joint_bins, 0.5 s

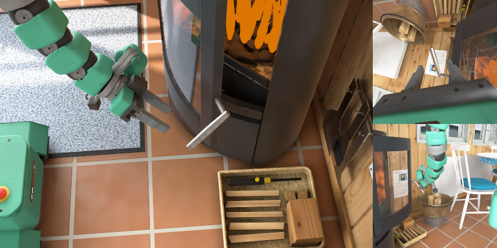R joints 10 19 -30 29 41 -11 4, 673 -56 593, 74 -30 -60, 8 93 -36, 56. Torso joints 132. Camera 710 -599 1532, 1 49 -87, 100 -7 -2

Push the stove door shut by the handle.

126 130 131 128 137 125 118 131 131
